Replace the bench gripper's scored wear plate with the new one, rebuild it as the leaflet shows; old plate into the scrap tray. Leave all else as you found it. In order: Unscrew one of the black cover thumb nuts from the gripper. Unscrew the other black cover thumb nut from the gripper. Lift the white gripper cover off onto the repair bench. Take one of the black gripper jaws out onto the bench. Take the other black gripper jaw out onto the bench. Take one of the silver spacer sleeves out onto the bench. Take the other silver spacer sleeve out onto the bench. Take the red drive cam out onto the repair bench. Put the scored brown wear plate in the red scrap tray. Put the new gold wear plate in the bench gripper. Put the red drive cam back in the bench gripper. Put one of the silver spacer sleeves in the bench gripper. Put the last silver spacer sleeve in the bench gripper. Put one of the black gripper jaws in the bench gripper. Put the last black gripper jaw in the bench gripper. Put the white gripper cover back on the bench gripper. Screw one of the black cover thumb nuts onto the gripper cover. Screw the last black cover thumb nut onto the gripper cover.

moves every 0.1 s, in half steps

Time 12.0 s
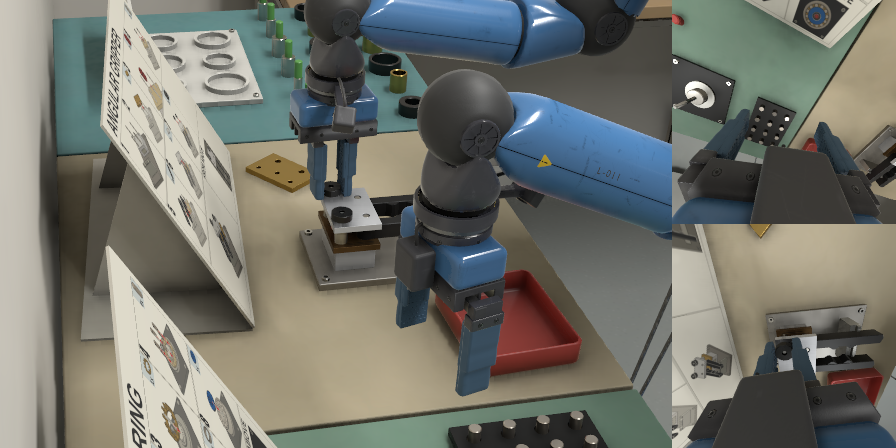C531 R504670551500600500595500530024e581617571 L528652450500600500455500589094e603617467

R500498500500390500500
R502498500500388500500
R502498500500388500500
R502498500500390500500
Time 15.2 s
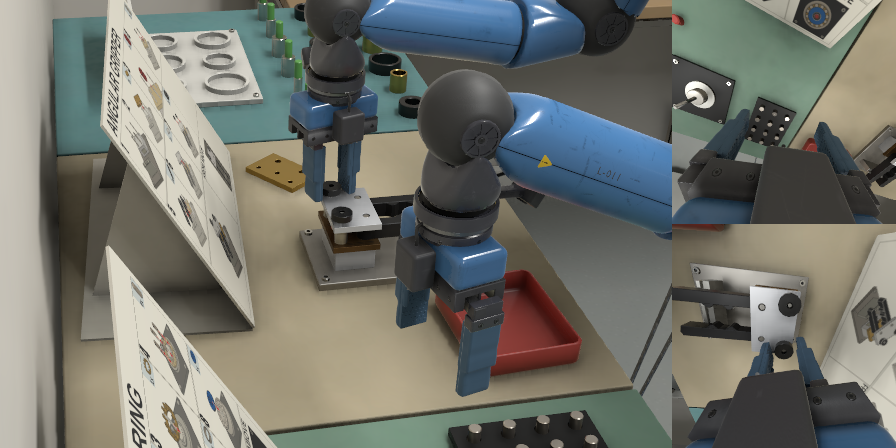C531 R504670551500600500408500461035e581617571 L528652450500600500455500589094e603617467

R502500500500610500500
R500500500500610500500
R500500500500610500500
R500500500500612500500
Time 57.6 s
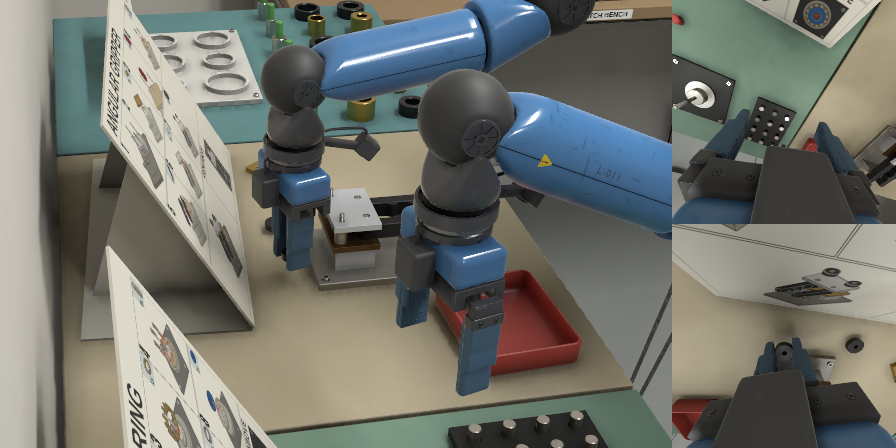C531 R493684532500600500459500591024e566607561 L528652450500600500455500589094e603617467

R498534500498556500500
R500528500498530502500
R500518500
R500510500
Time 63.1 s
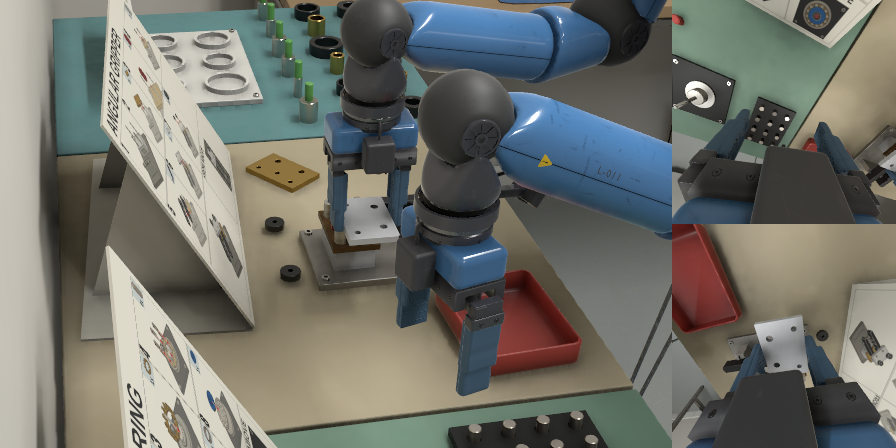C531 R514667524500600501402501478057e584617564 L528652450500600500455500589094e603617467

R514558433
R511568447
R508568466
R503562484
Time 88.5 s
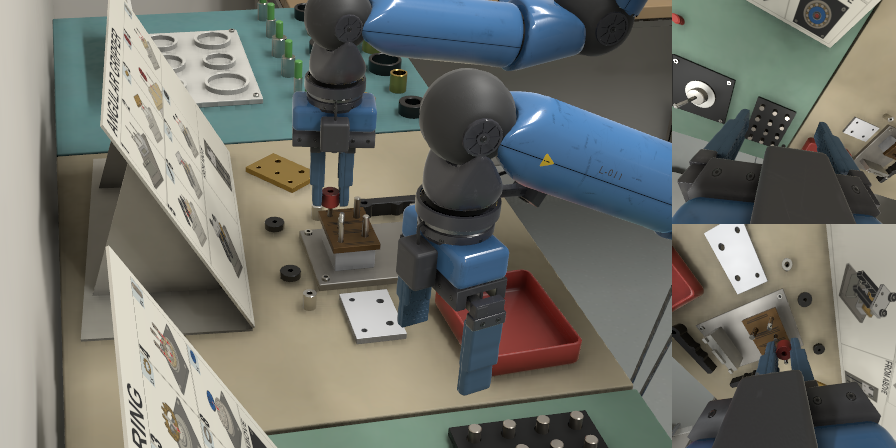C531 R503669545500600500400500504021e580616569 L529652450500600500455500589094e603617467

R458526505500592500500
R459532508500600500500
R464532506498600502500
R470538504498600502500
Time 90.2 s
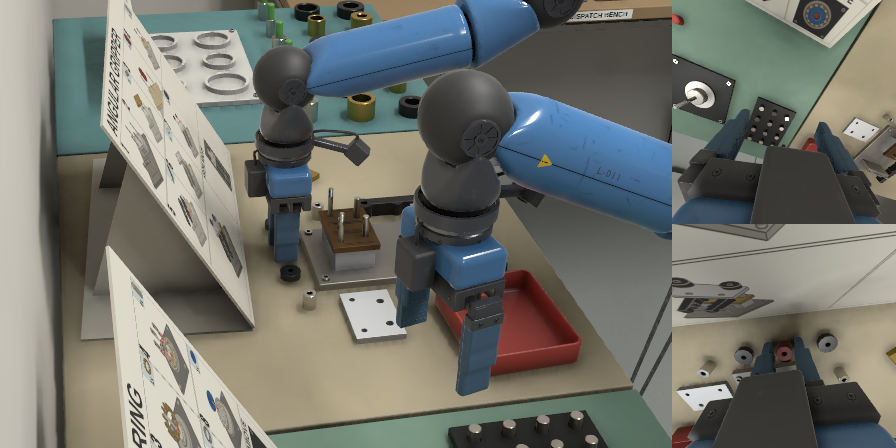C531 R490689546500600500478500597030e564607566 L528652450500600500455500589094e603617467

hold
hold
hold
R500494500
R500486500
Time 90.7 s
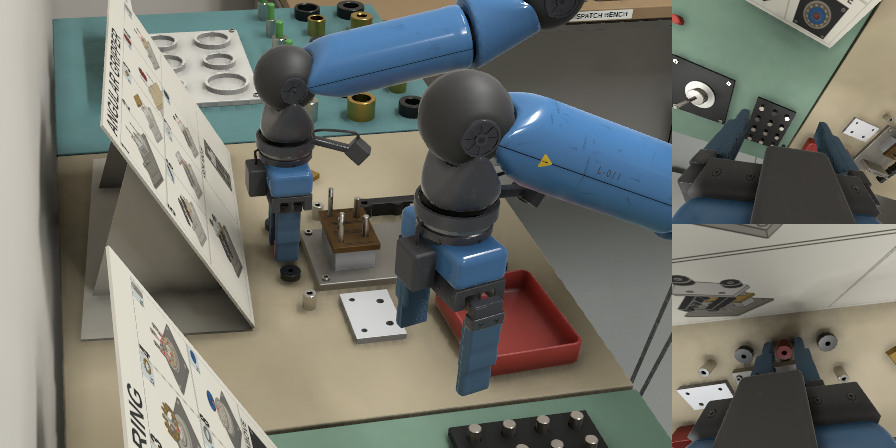C531 R490688546500600500478500597030e564607567 L528652450500600500455500589094e603617467

R500478500
R502470500500498500538
R504458500500480500500
R506450500500458500500
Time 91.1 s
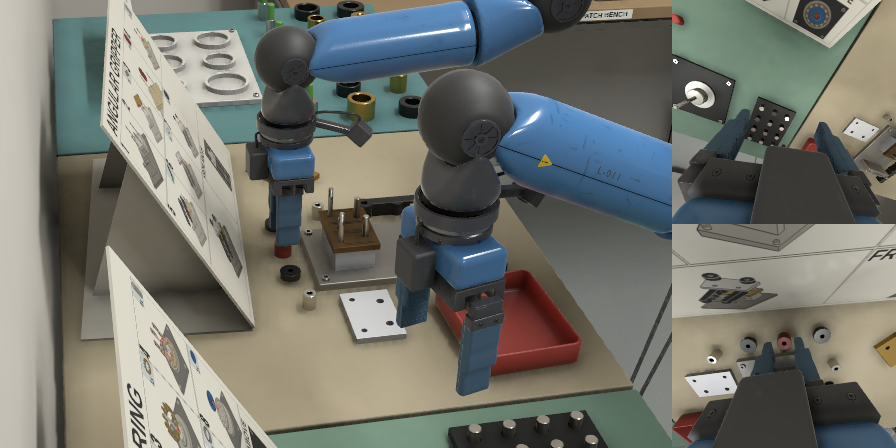C531 R490682546499600500471500596030e566609567 L528652450500600500455500589094e603617467

R514442499500434498500
R524440497500412498500
R534446496500402500500
R542456495500400500500
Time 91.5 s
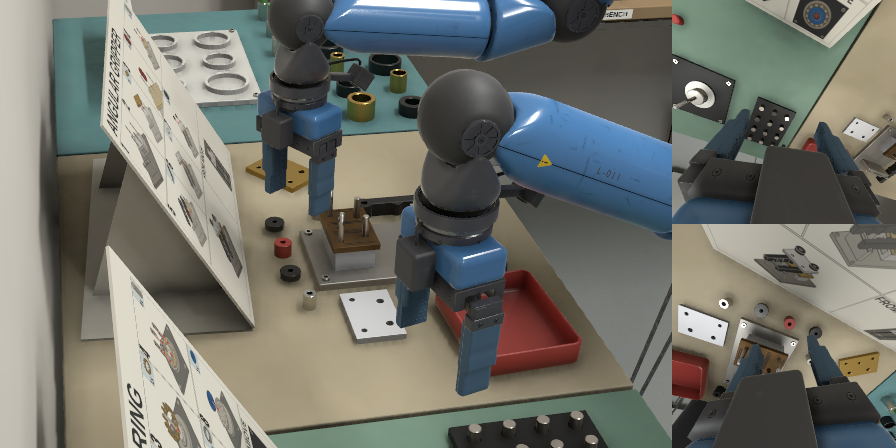C531 R495669546500600499421500561068e572613568 L528652450500600500455500589094e603617467

R554470493502400500500
R561486492502402500500
R555514493500418498500
R542538497500436498500
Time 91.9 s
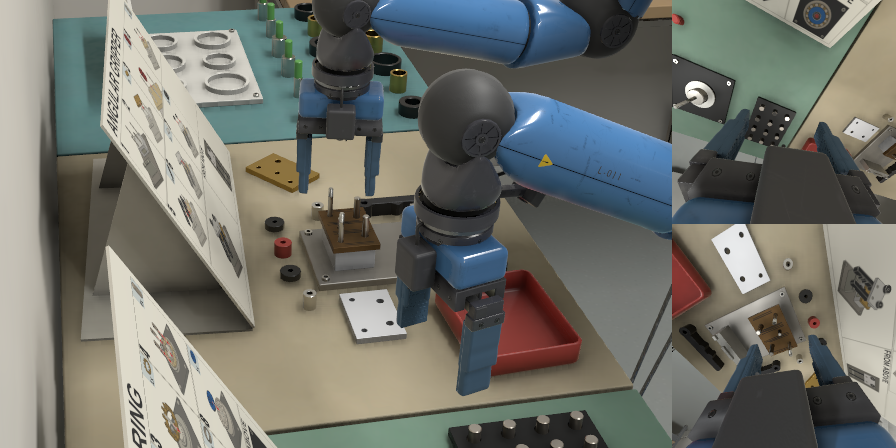C531 R507666544500600500400500494068e582618570 L528652450500600500455500589094e603617467

R522548499500464500500
R506548498500488500500
R500540500
R500530500
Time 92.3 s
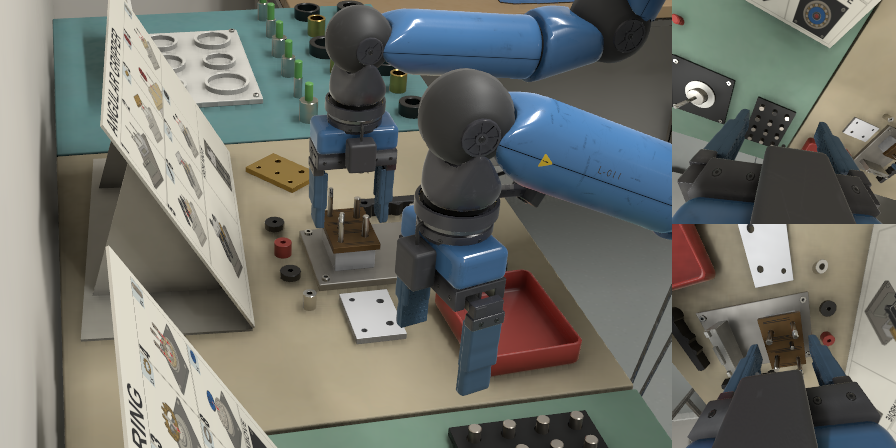C531 R510676544500600500403500477068e585619570 L528652450500600500455500589094e603617467

R500520500
R502512500500500500460
R500504500500500500460
R500500500500500500460
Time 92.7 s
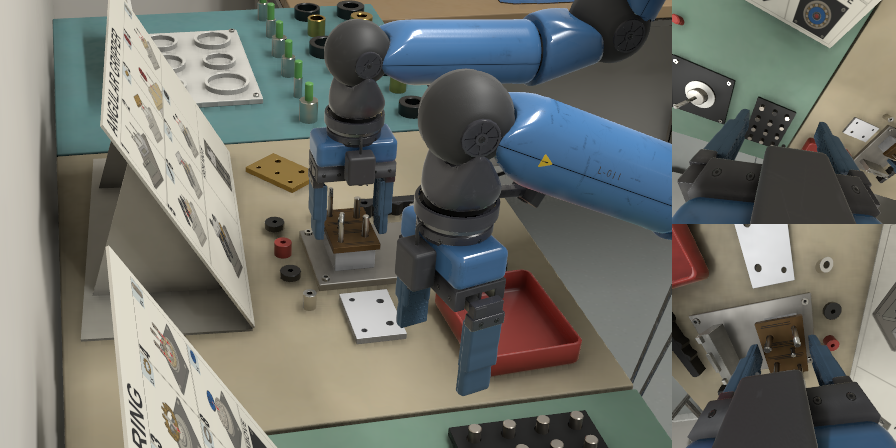C531 R510680544500600500403500477068e585619570 L528652450500600500455500589094e603617467

hold
hold
R500500500500500500490
R500500500500500500490
R500500500500500500490
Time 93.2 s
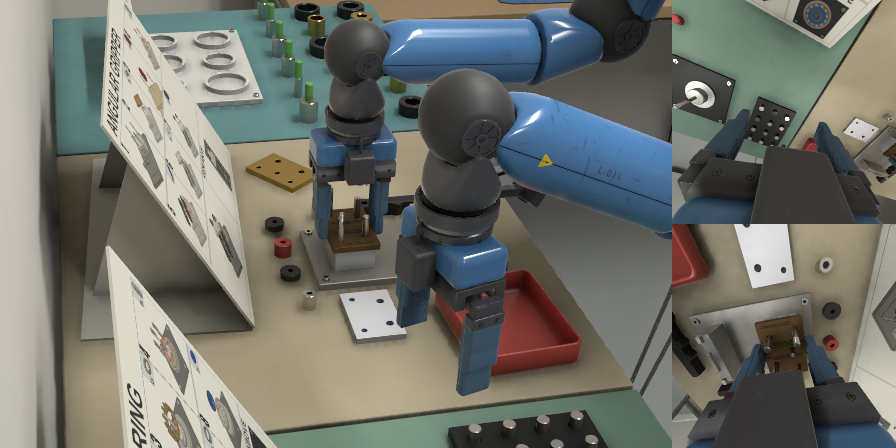C531 R510679544500600500403500477058e585619570 L528652450500600500455500589094e603617467

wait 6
R500494500
R500486500
R500470500
R502458500
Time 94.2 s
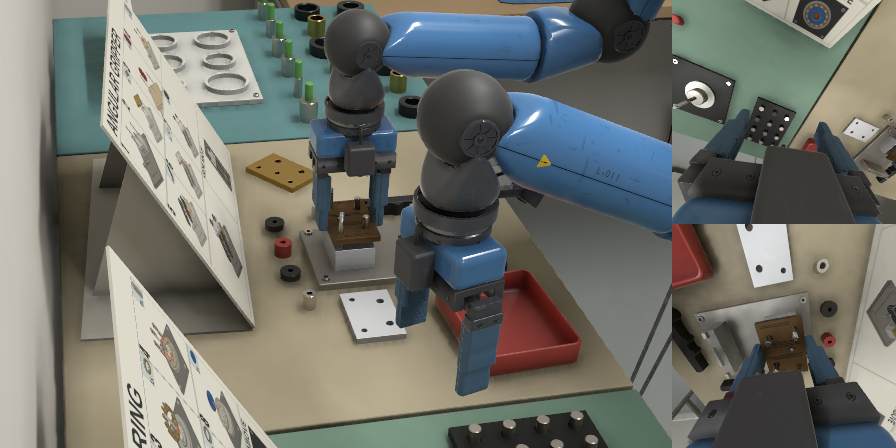C531 R510675544500600500403500478058e585619570 L528652450500600500455500589094e603617467

R502446500
R504440498
R519456485
R540480470
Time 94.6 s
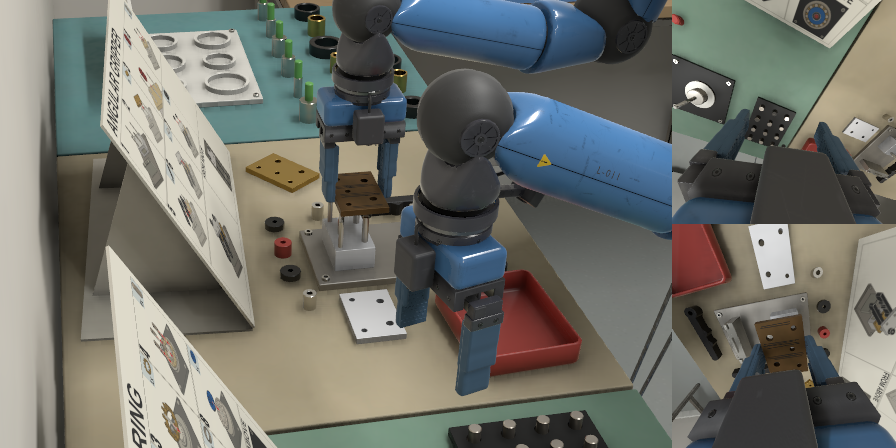C531 R512666543500600500403500477058e586619570 L528652450500600500455500589094e603617467

R561498454500498500500
R576510440
R582518435500496500500
R582520437
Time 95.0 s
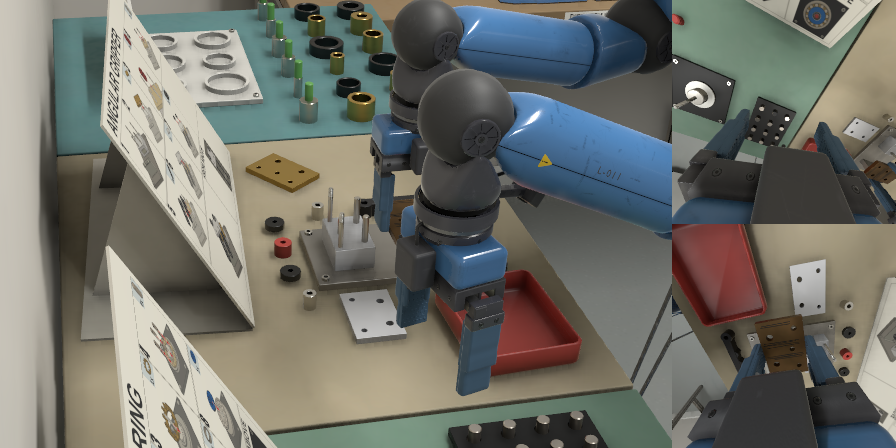C531 R530668529499600500403500475058e596622570 L528652450500600500455500589094e603617467

R580524439500496500500
R580528439498496498500
R578530439498496498500
R576530440500496500500
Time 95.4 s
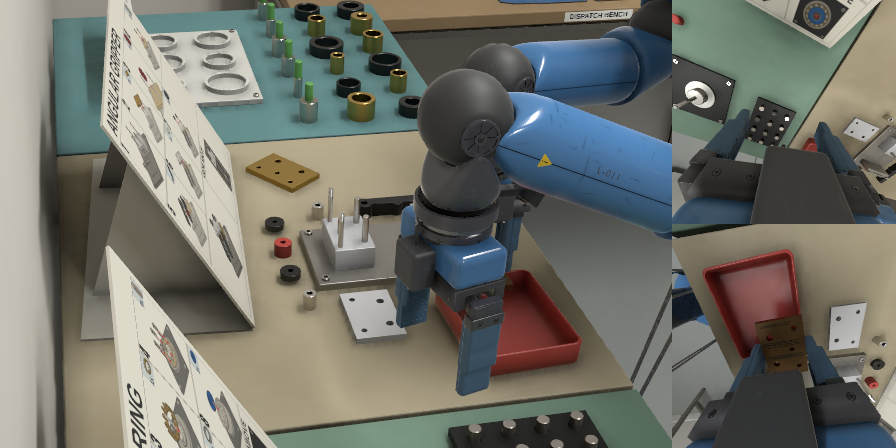C531 R547675516500600500404500472058e604623570 L528652450500600500455500589094e603617467

R563528452
R544524465
R523512481
R506502494
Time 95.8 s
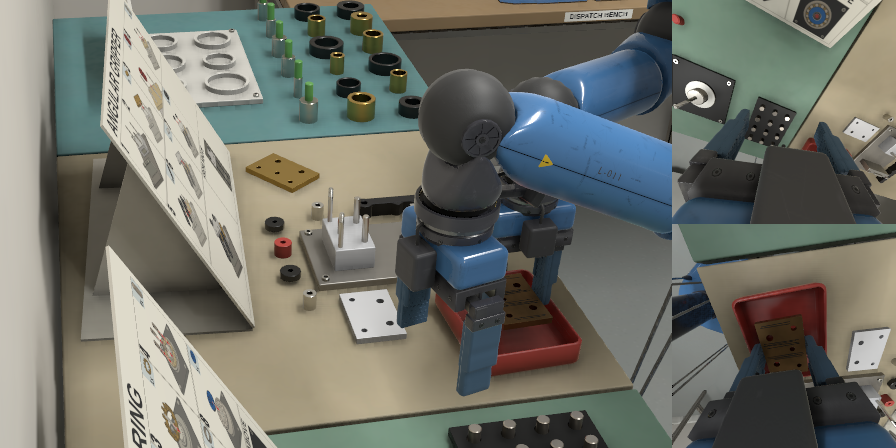C531 R556680509500600500404500472058e607624570 L528652450500600500455500589094e603617467

hold
hold
R500516500
R500534500
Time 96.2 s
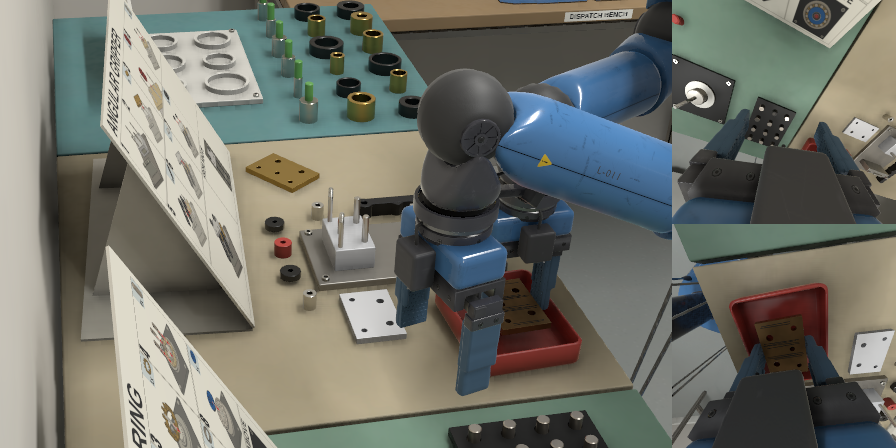C531 R555683509500600500404500472058e607624570 L528652450500600500455500589094e603617467

R500534500
R500526500
R500516500
R500510500498498500514
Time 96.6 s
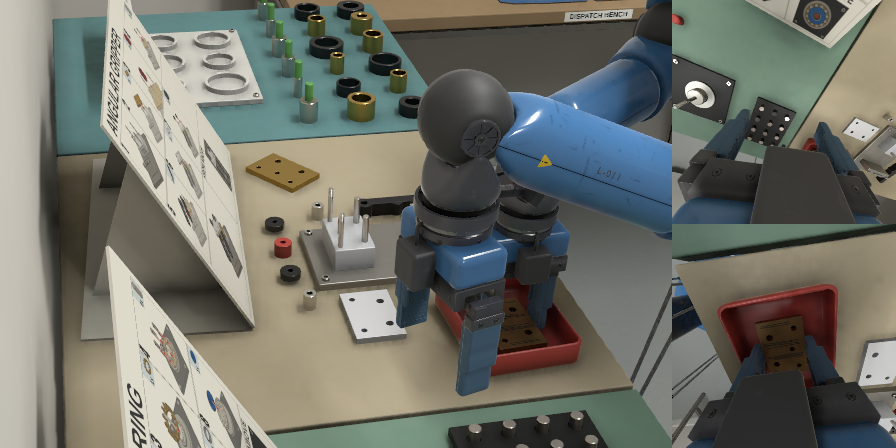C531 R555688509500600500404500472058e607623570 L528652450500600500455500589094e603617467

R500504500498498500508
R502500502500500500500
hold
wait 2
R500500500
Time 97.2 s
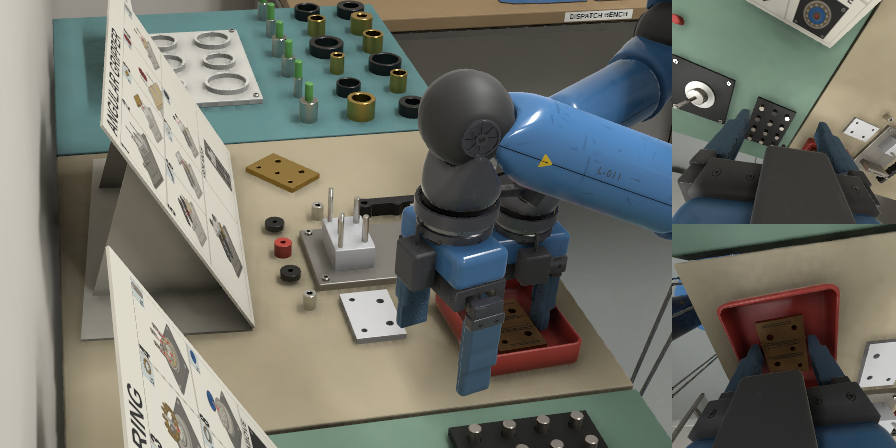C531 R555689509500600500404500471066e607624570 L528652450500600500455500589094e603617467

hold
hold
R500490500
R500478500
R500466500
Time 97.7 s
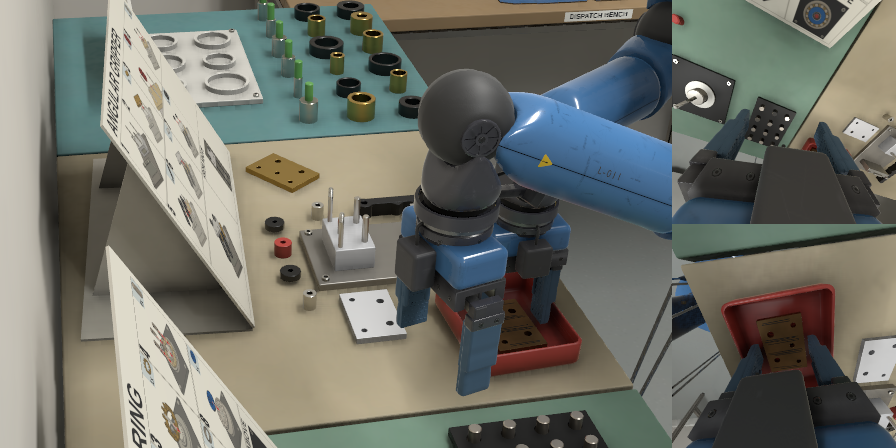C531 R555686509500600500404500471066e607624571 L528652450500600500455500589094e603617467

R498458504500500500503
R485458521500498500500
R469460542500496500500
R454466561502492500500
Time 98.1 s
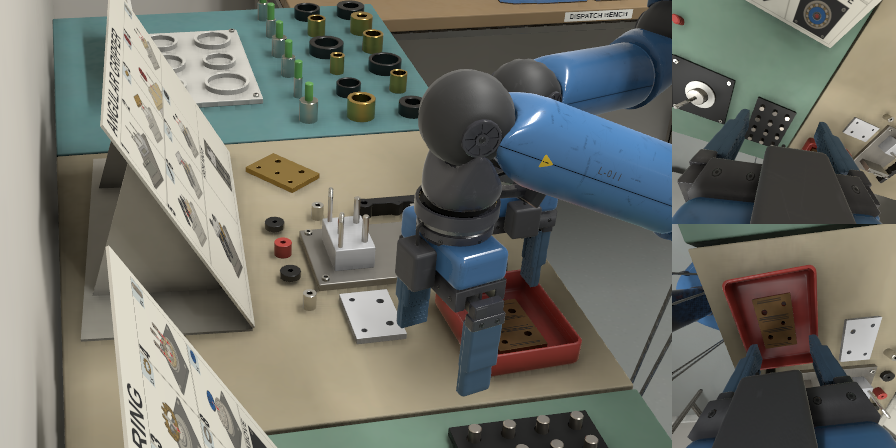C531 R552677514500600499405499470069e607624572 L528652450500600500455500589094e603617467

R443474577502488500500
R439480583500486500500
R437482582500486500500
R437484582502484500500
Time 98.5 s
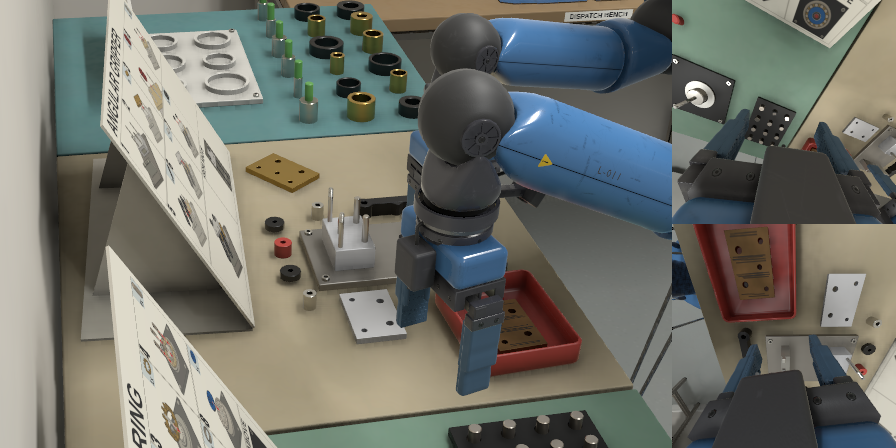C531 R536672534500600499409500459069e605624574 L528652450500600500455500589094e603617467

R437486584502482500500
R437490584502482500500
R435492582502482502500
R435494584502480502500
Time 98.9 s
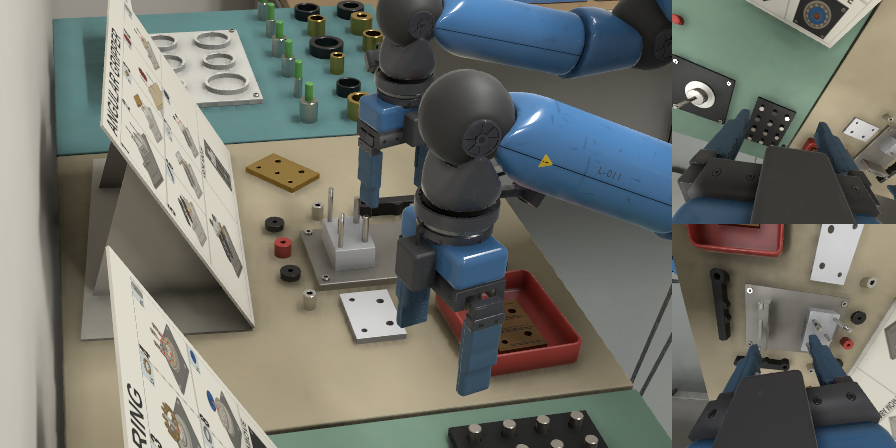C531 R522669552500600499416500446069e599623575 L528652450500600500455500589094e603617467

R435496584502480500500
R435498584502482500500
R435500584500482500500
R437504584500482502500
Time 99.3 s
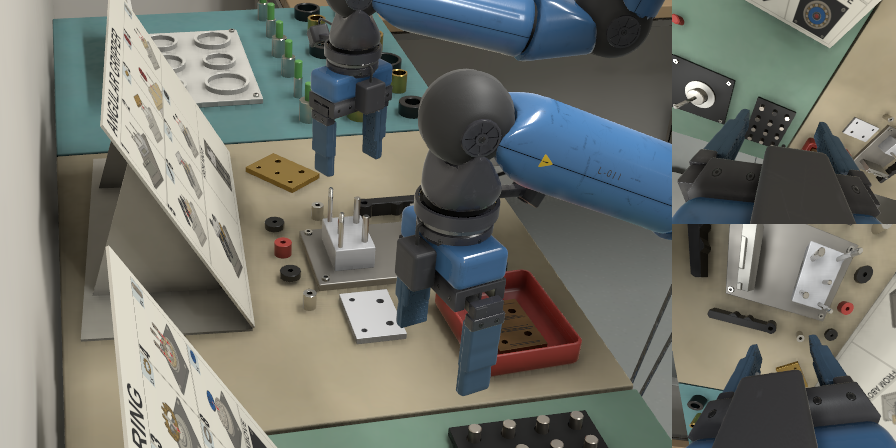C531 R508669571501600499424500435069e588620578 L528652450500600500455500589094e603617467

R437506582502482502500
R437512582502484500500
R437518580502486500500
R441530575502488502500
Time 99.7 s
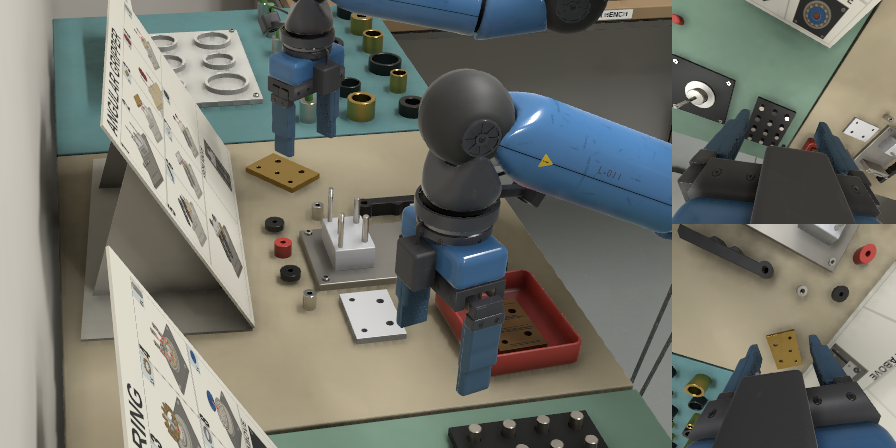C531 R494673589501600500432500426069e575615583 L528652450500600500455500589094e603617467

R450540565500490502500
R467540542500494502500
R485532519
R496518506
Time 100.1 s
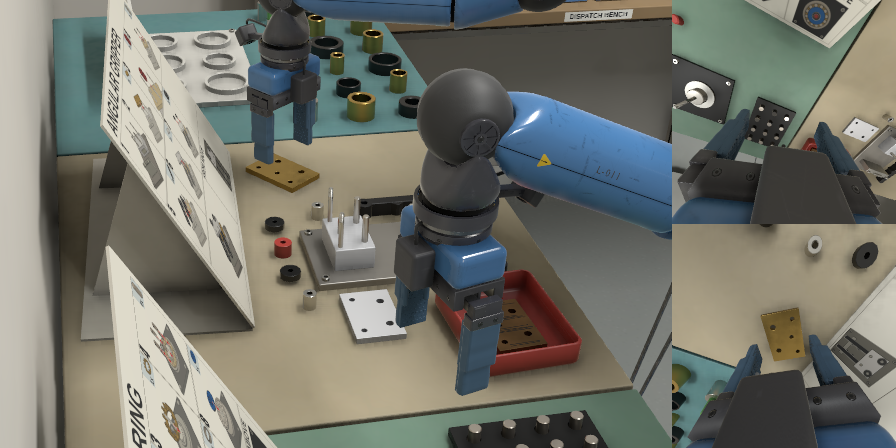C531 R488681597500600499435500424069e566610587 L528652450500600500455500589094e603617467

hold
hold
R500500498500498500500
hold
